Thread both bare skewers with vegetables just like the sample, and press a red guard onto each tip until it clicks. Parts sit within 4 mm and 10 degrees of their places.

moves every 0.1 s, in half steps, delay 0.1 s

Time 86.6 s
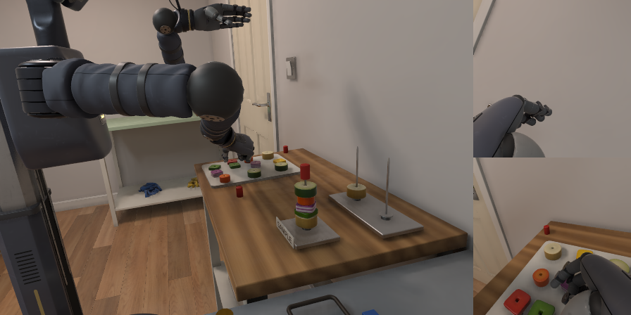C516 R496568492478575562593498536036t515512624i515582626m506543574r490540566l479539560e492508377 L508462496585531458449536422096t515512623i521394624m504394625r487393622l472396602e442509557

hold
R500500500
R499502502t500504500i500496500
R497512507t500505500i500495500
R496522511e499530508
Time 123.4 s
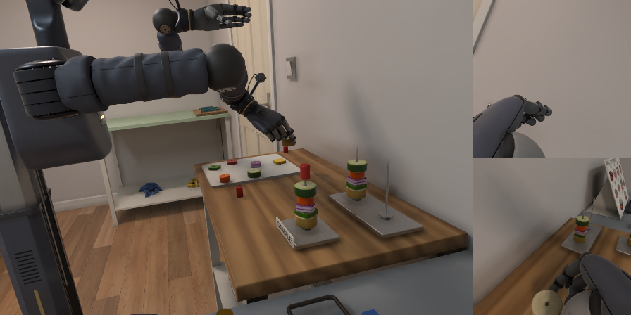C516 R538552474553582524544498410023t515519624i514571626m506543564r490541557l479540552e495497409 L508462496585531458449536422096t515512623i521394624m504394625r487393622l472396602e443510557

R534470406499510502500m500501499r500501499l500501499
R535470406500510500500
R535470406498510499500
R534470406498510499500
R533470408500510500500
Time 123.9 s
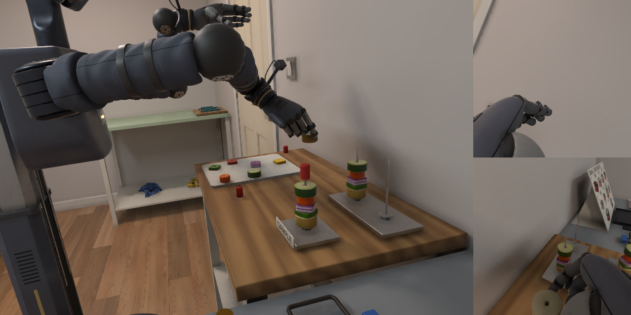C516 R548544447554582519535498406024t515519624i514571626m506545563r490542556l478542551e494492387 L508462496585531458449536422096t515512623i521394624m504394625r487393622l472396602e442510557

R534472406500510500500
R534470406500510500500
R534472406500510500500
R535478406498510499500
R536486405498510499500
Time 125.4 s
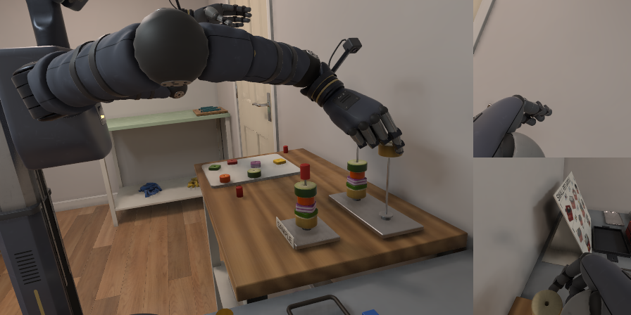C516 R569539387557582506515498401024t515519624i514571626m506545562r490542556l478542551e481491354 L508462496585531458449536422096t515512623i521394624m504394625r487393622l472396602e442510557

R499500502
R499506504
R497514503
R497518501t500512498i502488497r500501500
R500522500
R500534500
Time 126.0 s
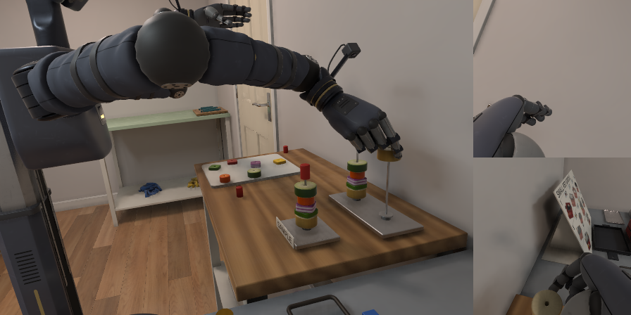C516 R569542387557582506515497401024t515519624i515571626m506545562r490542556l478542551e481492355 L508462496585531458449536422096t515512623i521394624m504394625r487393622l472396602e442510557

R500548500
R500558500
R500564500
R497564501
R497562501
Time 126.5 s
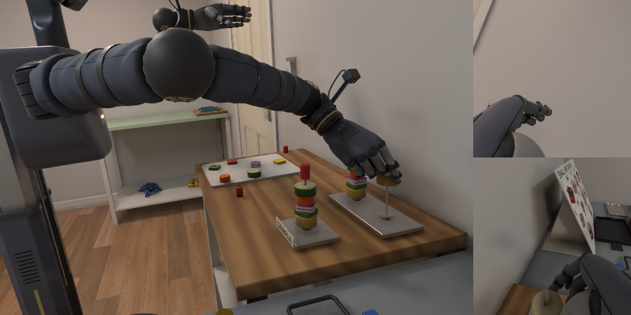C516 R569556387557582506515498401024t514519624i515571625m506545562r490543556l478542551e482498356 L508462496585531458449536422096t515512623i521394624m504394625r487393622l472396602e442510557

R500554500
R500542500
R497528501
R497518501
R500508500
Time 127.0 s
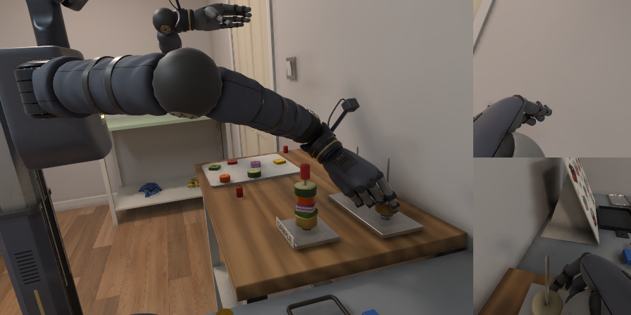C516 R569569387557582506515498401024t514519624i515571625m506545562r490543556l478542551e484503358 L508462496585531458449536422096t515512623i521394624m504394625r487393622l472396602e443510557

hold
hold
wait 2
R499500502t501506499i501494499
Rt500501500i500500501
R500502500t500498500i500501500
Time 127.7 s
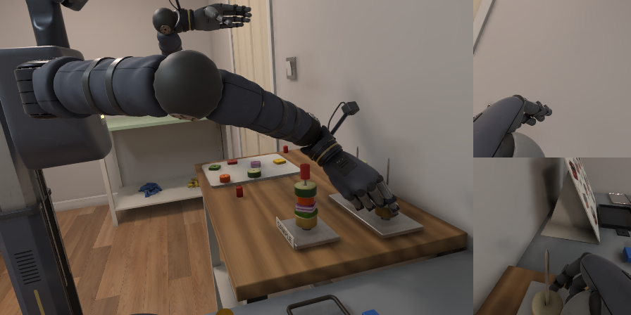C516 R569570387557582506515498401024t514519624i515571625m506545562r490543556l478542551e484504358 L508462496585531458449536422096t515512623i521394624m504394625r487393622l472396602e442510557

R496498499t500497500i500502500
R486482499t500496500i500503499
R475460497t500493500i500509500m500499503r500499502l500499501e488476476
R470430494502496501500t500495500i500507500m500499507r500500504l501497503e476464464
R466410499502490501500m500498507r500498506l501498505
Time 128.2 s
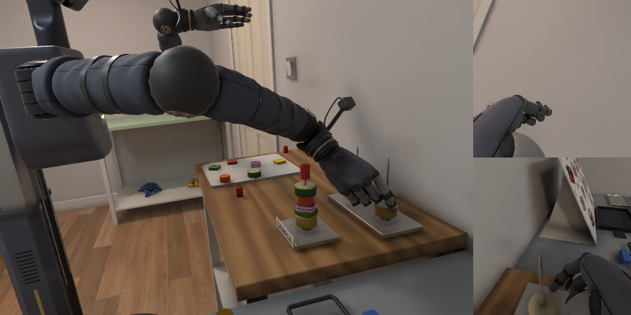C516 R566566387557582507515498401031t514515624i515576625m506545563r490543557l478541551e482501356 L508462496585531458449536422096t515512623i521394624m504394625r487393622l472396602e442510557

R464410516500484500500t501500500m500499507r500499503
R462424535500478500500m500500505r500500502l500500502
R452454556500478500500r500500502l500500503
R440478575501478498500m500501502
R435492582501478498500m500500501r500500502l500500503
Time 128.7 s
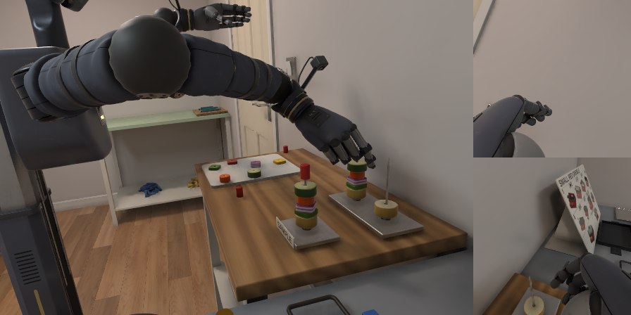C516 R555546394555582516530498405035t515512624i515581626m506543573r490542562l478539556e475494347 L508462496585531458449536422096t515512623i521394624m504394625r487393622l472396602e443510557

R433498581502480501500r500500502e511490515
R433500581502480501500
R433500581500480500500r500499501
R433502581500480500500r500499501
R435500582502480501500
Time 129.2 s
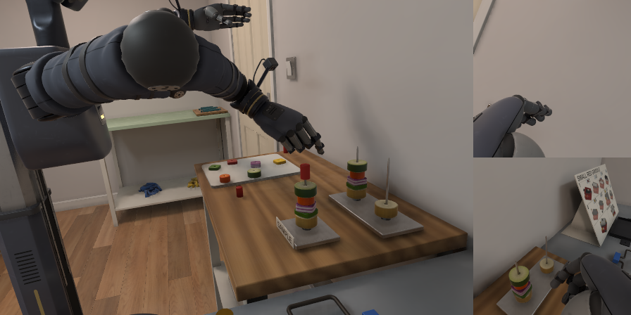C516 R536544417552581527548498412035t515512624i515581626m506543574r490541565l478539559e478492351 L508462496585531458449536422096t515512623i521394624m504394625r487393622l472396602e443510557

R435500582503480499500
R433500581501480498500e532492556
R433500581500480500500e532488560
R433500581500480500500
R432500583502480501500
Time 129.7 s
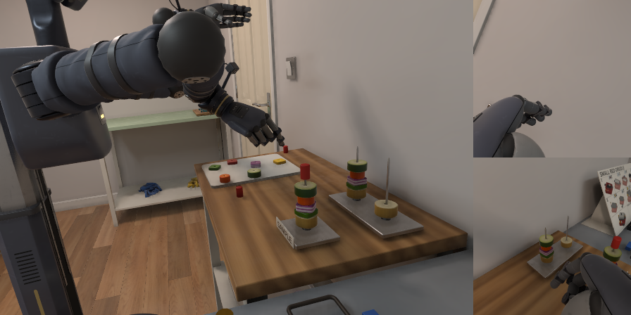C516 R518544440546580537564498423035t515512624i515581626m506543574r490540566l478539559e487491365 L508462496585531458449536422096t515512623i521394624m504394625r487393622l472396602e442510557

R432500583502480501500e525476588
R433498581500480500500e518454600
R433498581501480498500e511452601
R433500581502480501500e500450603
R435502582502480501500e497468600
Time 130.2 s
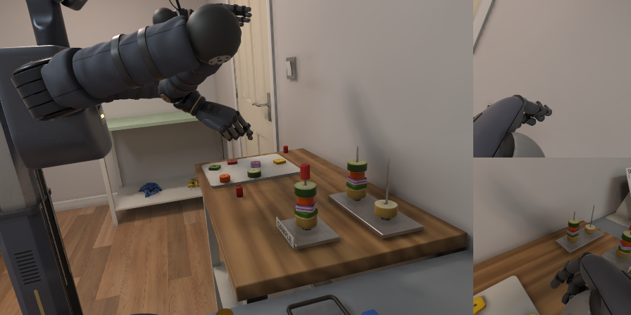C516 R499544463539580546577498437035t515512624i515581626m506543574r490540566l478539559e493483391 L508462496585531458449536422096t515512623i521394624m504394625r487393622l472396602e442510557

R436512580500478500500
R438528574500476500500
R448550565503476499500
R458570552503476499500
R469578535500478500500
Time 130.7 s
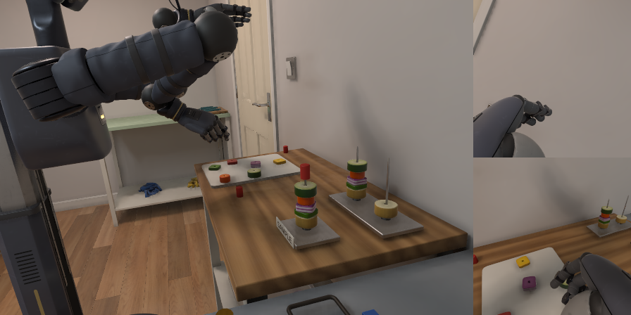C516 R481551485529579554589498454035t515512624i515581626m506543574r490540566l478539559e492484416 L508462496585531458449536422096t515512623i521394624m504394625r487393622l472396602e443510557

R480574522500484500500e504556523
R489554511502490501500e503546510
R495532507502494501500e500528504
R497514503500496500500e499512504
hold
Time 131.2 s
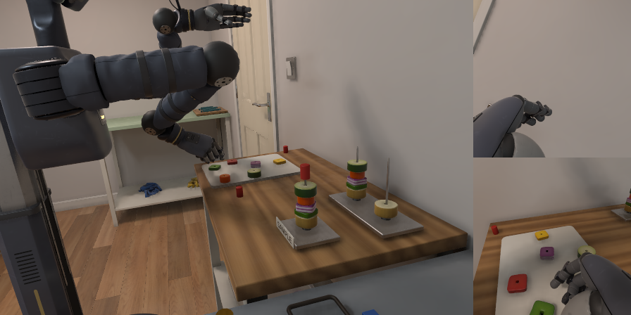C516 R476567491522579558594499467035t515512624i515581626m506543574r490540566l478539559e492496424 L508462496585531458449536422096t515512623i521394624m504394625r487393622l472396602e443510557

hold
hold
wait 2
R504510506t500505500i500495500
R508522512501500498500
R506526511t500505500i500495500
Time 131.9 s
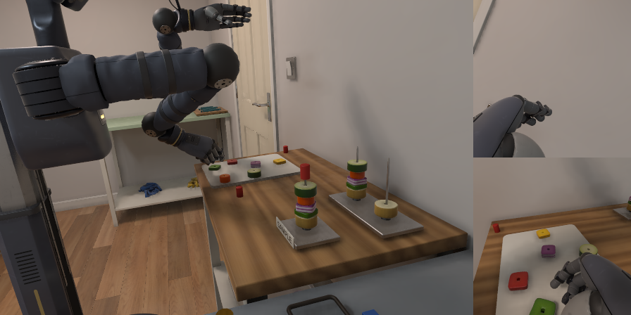C516 R476569492521579558594499467034t515513624i515580626m506543574r490540566l478539559e492497424 L508462496585531458449536422096t515512623i521394624m504394625r487393622l472396602e443510557

R504526506t500504500i500494500
R503520503t500504500i500494500
R502514501t500504500i500494500
R500508500t500504500i500494500
Rt499504500i500494500
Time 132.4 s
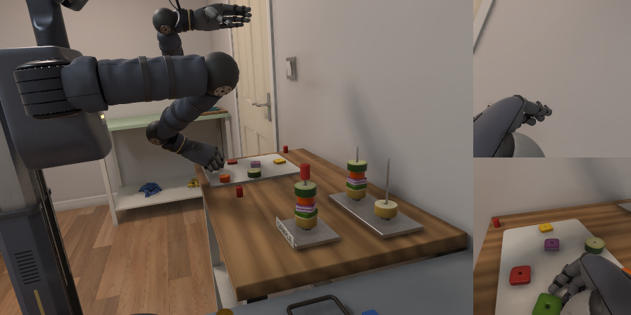C516 R478575494522578558594498467022t516520624i515571626m506543574r490540566l478539559e491501426 L508462496585531458449536422096t515512623i521394624m504394625r487393622l472396602e443510557

Rt499500500i500498500
Rt499505499i501494498
R500500500t499509498i501490497m500500497r500500497l501500498
R500482500t500512498i502488497
R504460495500502500500t500510498i501492498m500500497r500500497l501501497
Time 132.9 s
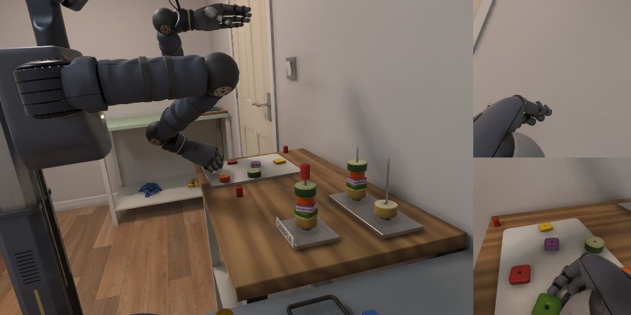C516 R477574494522579558595498467019t516521624i515567625m506543572r490540564l479539558e491501426 L508462496585531458449536422096t515512623i521394624m504394625r487393622l472396602e443510557

R521450474500508500500t500506499i500495499m500500497r500500497
R541450452500514500500t501504499i500497499m500500497l500500498
R554460435500520500500m500500497r500500497l500500498
R561472428500522500500r500501498
R562478426500522500500m500501498l500501499
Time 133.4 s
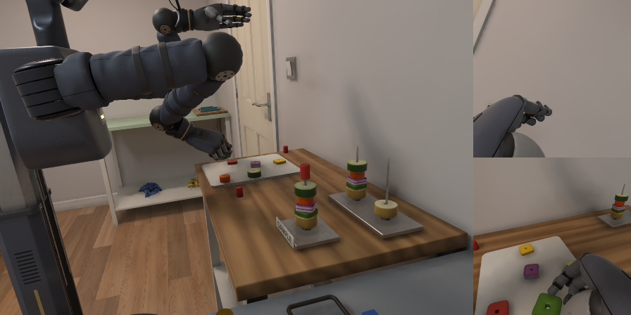C516 R487562482528578555590498456020t516521624i515568625m507543568r490540560l479540555e494492414 L508462496585531458449536422096t515512623i521394624m504394625r487393622l472396602e442510557

R562478426498522499500
R562478426498522499500
R562478426500522500500e491474421
R562478426500522500500
R561476428500522500500
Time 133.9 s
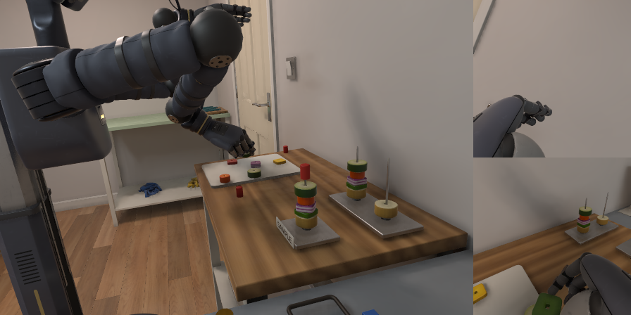C516 R505556461539579548579498438020t516521624i515568625m507544566r490541559l479541554e493486391 L508462496585531458449536422096t515512623i521394624m504394625r487393622l472396602e442510557

R561476428500524500500
R562478426498524499500
R564478427498522499500
R564478427500522500500e475488445
R562476426500522500500
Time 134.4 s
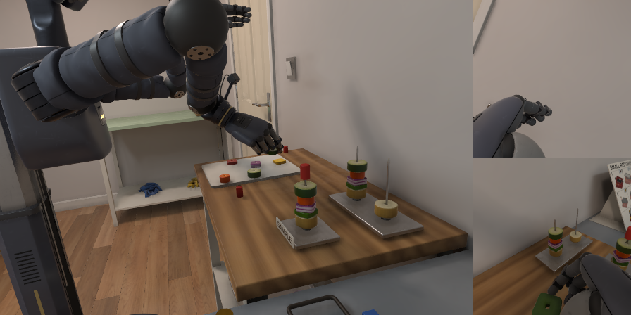C516 R523550440548579538564498423020t516521624i515568625m507544566r490541559l479541554e488483371 L508462496585531458449536422096t515512623i521394624m504394625r487393622l472396602e442510557

R561476428498522499500
R561478428500522500500
R563478428501524498500
R564476427499524497500
R564478427498522499500t500505499i500495499e485496479
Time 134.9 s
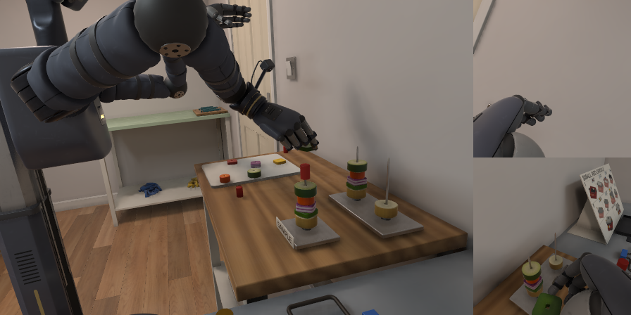C516 R541544419556579527546498411020t516521624i515568625m507544566r490541559l479541554e481482358 L508462496585531458449536422096t515512623i521394624m504394625r487393622l472396602e442510557

R563482428500522500500e489496485
R563484428500522500500e492498488
R564490427500522500500t500504500
R561496428500522500500e501516496
R557500434498520499500e505524498
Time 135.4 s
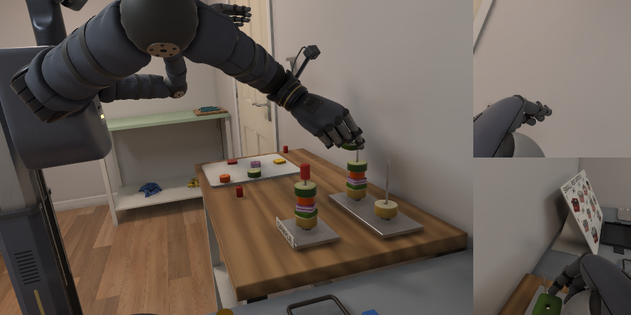C516 R559540398560579515526498403020t516521624i515568625m507544566r490541559l479541554e478482354 L508462496585531458449536422096t515512623i521394624m504394625r487393622l472396602e442510557

R548500446498516499500t500507499i501494499
R532500463501512498500t500506499i501495499
R517500479501508498500t500505499i501496499
R506500490
hold
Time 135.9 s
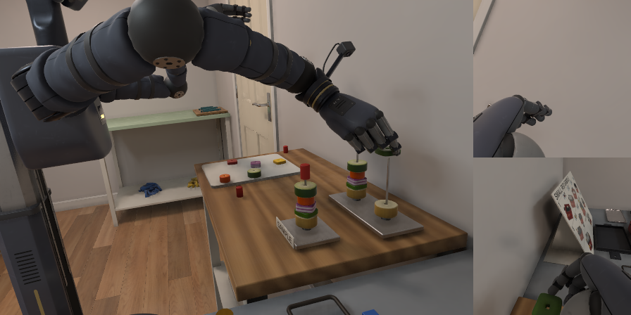C516 R569540387561579507514498401020t516521624i515568625m507544566r490541559l478541554e480485355 L508462496585531458449536422096t515512623i521394624m504394625r487393622l472396602e442510557

R500500500
Rm500500501
hold
R501506503
R505514504
R503520503
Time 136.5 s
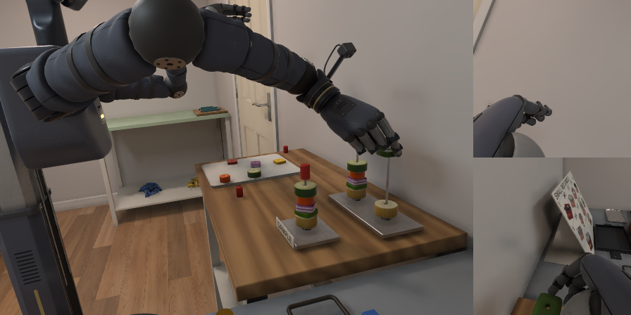C516 R569541387561579507514498401020t516522624i515568625m507544567r490541559l478541554e480486355 L508462496585531458449536422096t515512623i521394624m504394625r487393622l472396602e442510557

R501524503
R500536500
R500550500
R500562500
R498566499
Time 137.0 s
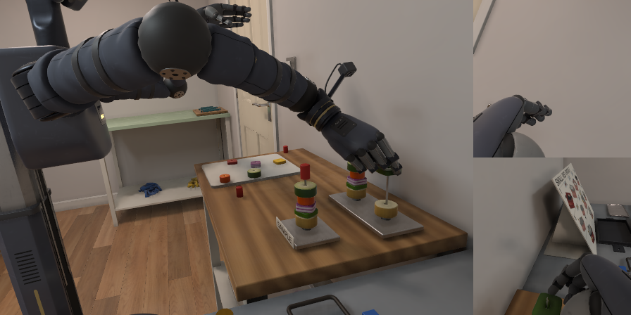C516 R570552387561579507514498401020t516522624i515568625m507544567r490541559l479541554e482489357 L508462496585531458449536422096t515512623i521394624m504394625r487393622l472396602e442510557

R498560499
R500550500
R500534500
R499520502
hold
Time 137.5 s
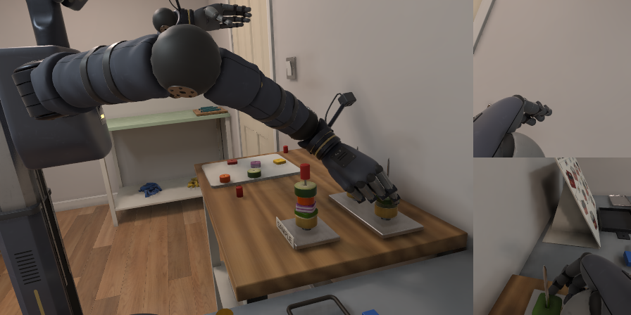C516 R570565387561579507514498401020t516522624i515568625m507544567r490541559l479541554e484495359 L508462496585531458449536422096t515512623i521394624m504394625r487393622l472396602e442510557

R498502499
hold
hold
R500500500t501503500i500497500
Rt500501500i500499500
R500500500t500499500i500501500
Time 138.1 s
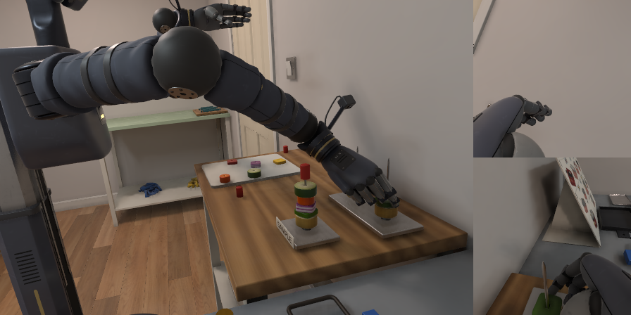C516 R569566387561579507514498401020t516521624i515569625m507544567r490541559l479541554e484496359 L508462496585531458449536422096t515512623i521394624m504394625r487393622l472396602e442510557

R498498499t500498500i500502500
R487484499t500497500i500503500
R475464498t500496500i500504500
R460440508t500494500i500508500m500499503r500500502l500500502e483468478
R451424519500502500500i500507500m500499505r500498503
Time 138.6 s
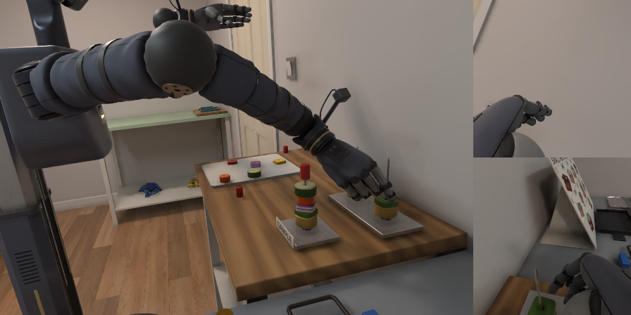C516 R566561387561579507514498401026t516518624i515573625m507544567r490541559l478541554e483494357 L508462496585531458449536422096t515512623i521394624m504394625r487393622l472396602e442510557

R457420539i500505500m500500505r500498503
R464426557499504502500t499498500m500500504r500499503l500500502
R467438573499506502500i500501500
R463456582500506500500i500501500r500500502l500500502
R458480589500504500500r500500502
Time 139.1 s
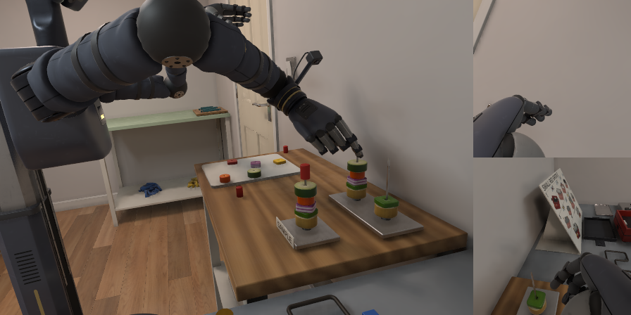C516 R554541401561579505511498401033t515513624i515580625m507543574r490540564l478541557e482485358 L508462496585531458449536422096t515512623i521394624m504394625r487393622l472396602e442510557

R455502590500504500500l501498502
R455518590500504500500e532498575
R456526588500504500500l500499501e530502581
R456532588499504502500e526500590
R456532588499504502500e520496594
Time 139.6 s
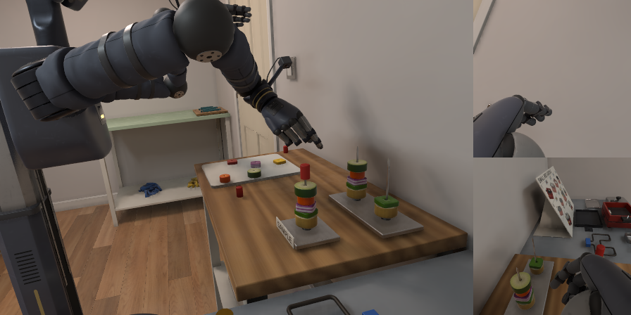C516 R542544426562579502507498400034t515513624i515580625m507543574r490540566l479539559e490484376 L508462496585531458449536422096t515512623i521394624m504394625r487393622l472396602e442509557

R456530588500504500500e514494598
R456530588500504500500e508496598
R457530586500504500500e501498604
R457530586502504501500e495504604
R456530588502504501500e492516596
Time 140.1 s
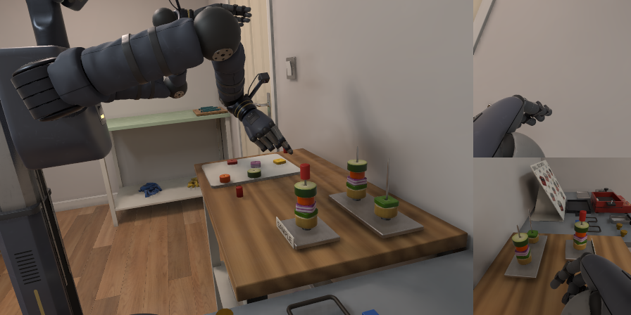C516 R530553450562579499502497400034t515513624i515580625m507543574r490540566l478539559e493483404 L508462496585531458449536422096t515512623i521394624m504394625r487393622l472396602e442510557

R456530588500504500500
R457530586500504500500
R457532586
R456530588502502501500e478564575
R455530585502504501500e478582566
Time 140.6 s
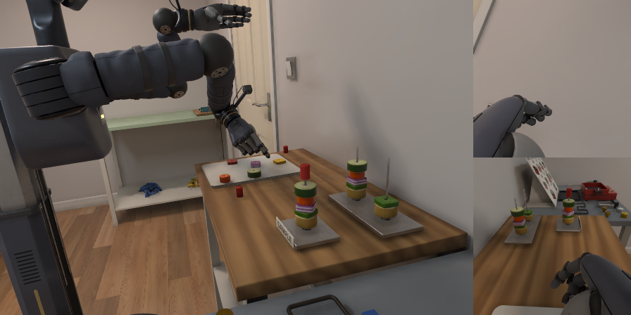C516 R518561475562579497499497400034t515513624i515580625m507543574r490540566l478539559e489491430 L508462496585531458449536422096t515512623i521394624m504394625r487393622l472396602e442510557

R461528575500504500500e470566563 Le500502500
R468522563500502500500 Le499498504
R478516543
R486508524
R494504510500500500500
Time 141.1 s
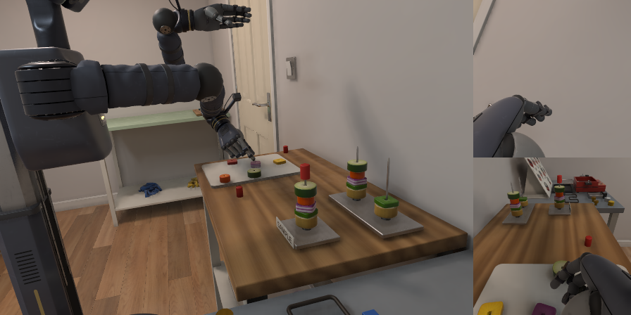C516 R509568492561579495496497400034t515513624i515580625m507543574r490540566l478539559e481505446 L508462497585531458449536422096t515512623i521394624m504394625r487393622l472396602e442509557

hold
hold
hold
R507510499501500498500t500504500i500496500
R513520499t500505500i500495500e500524496
R512522498t500505500i500495500e500532496
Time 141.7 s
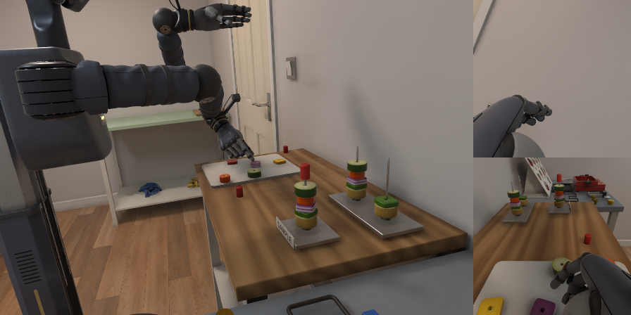C516 R509569492561579495496498400033t515513624i515579625m507543574r490540566l478539559e480507448 L508462496585531458449536422096t515512623i521394624m504394625r487393622l472396602e442509557

R508522497t500504500i500495500e499526497
R504518500503500499500t500504500i500495500e500520496
R502512501t500504500i500495500e499516502
R498508499500500500500t500504500i500495500
Rt500504500i500495500
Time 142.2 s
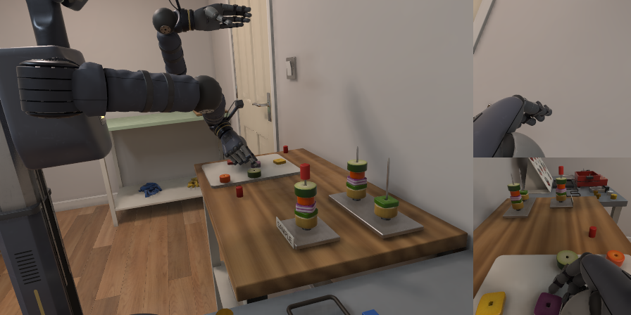C516 R511574492562578496495499400022t515520624i515571625m507543574r490540566l478539559e480513447 L508462496585531458449536422096t515512623i521394624m504394625r487393622l472396602e442509557

Rt500504500i500495500
Rt500502500i500498500
R500496500t500506499i501495499m500500499r500501499l501500499
R500478500t500508498i501492498m500500497r500500497l501500497e503478503
R504458495t500505499i501495499e509460493
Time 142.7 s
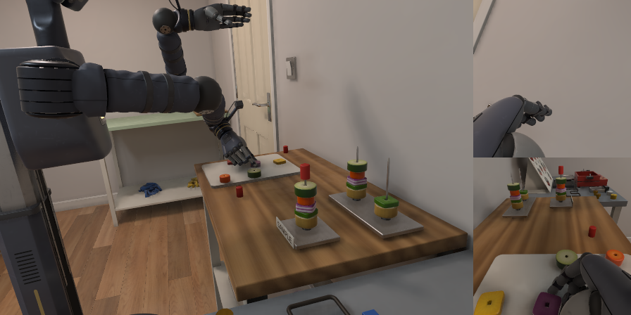C516 R511574492562579496496498400018t515523625i515568626m507543573r491540565l479539559e480513447 L508462496585531458449536422096t515512623i521394624m504394625r487393622l472396602e442509557

R516448470t500506499i500494499m500500497r500500497e525450471
R532446442500498500500m500500497r500501498l500501498e539446440
R542454422500496500500m500500497r499501498e543450420 Le500502500
R548462414500496500500e535438424
R548468414500496500500e523420427
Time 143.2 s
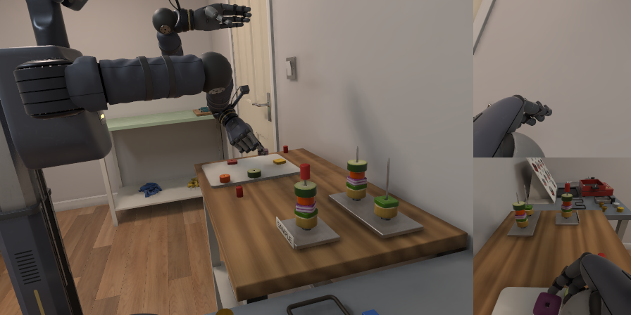C516 R519561479562578498498498400018t515523624i515568626m507544568r490540561l479540555e488500435 L508462496585531458449536422096t515512623i521394624m504394625r487393622l472396602e442509557

R547468415500496500500t501508499i502492498m500501499r500501498l500500499e515426431
R546468413499496502500t501509498i502491498m500501498l500501498e512442421
R548468412499496502500t501506499i501494499e511460414
R548468412500496500500
R548468414498496499500
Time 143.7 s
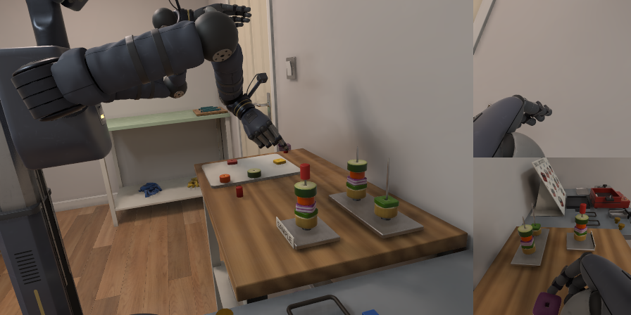C516 R532552455562579501502499400018t515523624i515568626m507545566r490541559l478541553e492483413 L508462496585531458449536422096t515512623i521394624m504394625r487393622l472396602e442509557

R547466415498496499500m500500501
R547468415500496500500l501499501
R546470413500496500500
R547470411500496500500e485494414
R548474412500496500500
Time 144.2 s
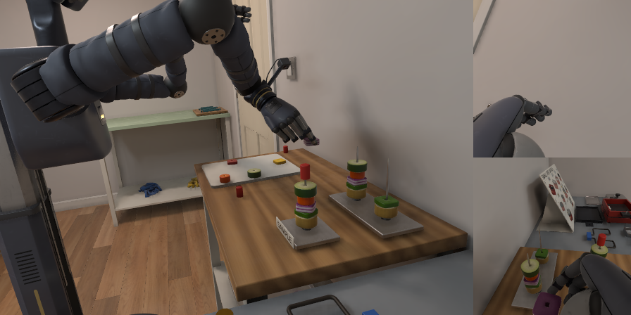C516 R545543431562579503507498400018t515523624i515568626m507544567r490541559l479540554e491476389 L508462496585531458449536422096t515512623i521394624m504394625r487393622l472396602e442509557

R548480412498496499500
R549486410498496499500
R549492410500496500500e480524427
R549498410500496500500e479532429
R549504410500496500500e477528439
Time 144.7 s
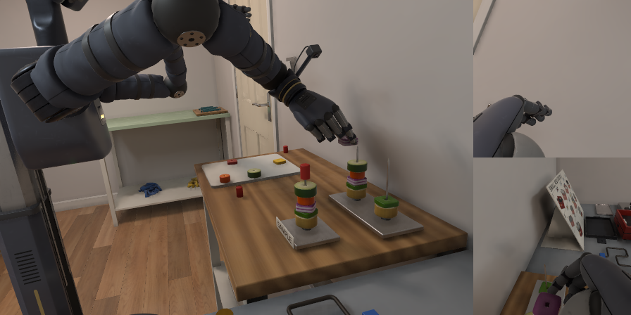C516 R559539406561579505511498401018t515523624i515568626m507544567r490541559l479540554e485478368 L508462497585531458449536422096t515512623i521394624m504394625r487393622l472396602e442509557

R543504420501496498500
R535502434499496497500t501507499i501492498m500500499l500500499
R525500454t500506499i500493498
R515500474
R507498488500500500500i501494499
